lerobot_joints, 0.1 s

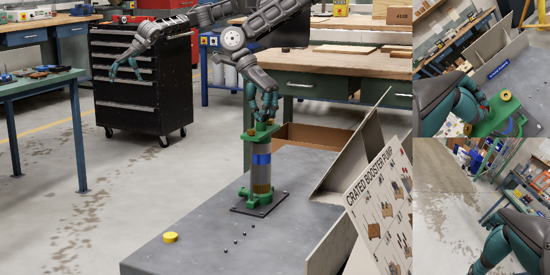R joints 68 44 -80 99 -138 66 -119, 612 -174 207, 0 0 -100, 100 0 0, 96, tips 15 -12 123, 21 106 124, 4 106 125, -13 107 122. L joints 50 126 -80 121 -107 87 -38, 149 669 260, 0 1 -100, 76 -65 0, 3, tips 15 -36 124, 24 -52 125, 6 -56 125, -10 -43 56. Torso joints 388. Base. Camera 336 2137 663, -2 -95 -30, -100 3 -2
{"right_j1.pos": 67.8, "right_j2.pos": 44.4, "right_j3.pos": -80.0, "right_j4.pos": 99.0, "right_j5.pos": -138.3, "right_j6.pos": 66.3, "right_j7.pos": -118.7, "right_grip.pos": 100, "right_thumb_x.pos": 15.0, "right_thumb_y.pos": -12.0, "right_thumb_z.pos": 123.1, "right_index_x.pos": 21.1, "right_index_y.pos": 105.7, "right_index_z.pos": 124.2, "right_middle_x.pos": 4.0, "right_middle_y.pos": 106.3, "right_middle_z.pos": 125.3, "right_ring_x.pos": -12.5, "right_ring_y.pos": 106.7, "right_ring_z.pos": 121.6, "left_j1.pos": 50.5, "left_j2.pos": 125.5, "left_j3.pos": -79.8, "left_j4.pos": 120.6, "left_j5.pos": -107.4, "left_j6.pos": 87.2, "left_j7.pos": -38.1, "left_grip.pos": 3, "left_thumb_x.pos": 14.9, "left_thumb_y.pos": -36.0, "left_thumb_z.pos": 123.8, "left_index_x.pos": 23.9, "left_index_y.pos": -51.7, "left_index_z.pos": 124.9, "left_middle_x.pos": 6.0, "left_middle_y.pos": -56.0, "left_middle_z.pos": 124.9, "left_ring_x.pos": -10.2, "left_ring_y.pos": -43.2, "left_ring_z.pos": 55.7, "t1.pos": 387.7, "forward.pos": 0.0, "left.pos": 0.0, "turn_left.pos": 0.0}

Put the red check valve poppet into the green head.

{"right_j1.pos": 67.8, "right_j2.pos": 44.4, "right_j3.pos": -80.0, "right_j4.pos": 99.0, "right_j5.pos": -138.3, "right_j6.pos": 66.3, "right_j7.pos": -118.7, "right_grip.pos": 100, "right_thumb_x.pos": 14.9, "right_thumb_y.pos": -12.0, "right_thumb_z.pos": 123.1, "right_index_x.pos": 21.1, "right_index_y.pos": 105.6, "right_index_z.pos": 124.3, "right_middle_x.pos": 3.9, "right_middle_y.pos": 106.3, "right_middle_z.pos": 125.3, "right_ring_x.pos": -12.6, "right_ring_y.pos": 106.7, "right_ring_z.pos": 121.6, "left_j1.pos": 50.4, "left_j2.pos": 125.5, "left_j3.pos": -79.9, "left_j4.pos": 120.6, "left_j5.pos": -107.5, "left_j6.pos": 87.1, "left_j7.pos": -38.0, "left_grip.pos": 0, "left_thumb_x.pos": 14.9, "left_thumb_y.pos": -38.0, "left_thumb_z.pos": 123.8, "left_index_x.pos": 23.9, "left_index_y.pos": -51.7, "left_index_z.pos": 123.9, "left_middle_x.pos": 6.0, "left_middle_y.pos": -55.1, "left_middle_z.pos": 124.9, "left_ring_x.pos": -10.2, "left_ring_y.pos": -42.2, "left_ring_z.pos": 55.7, "t1.pos": 387.7, "forward.pos": 0.0, "left.pos": 0.0, "turn_left.pos": 0.0}
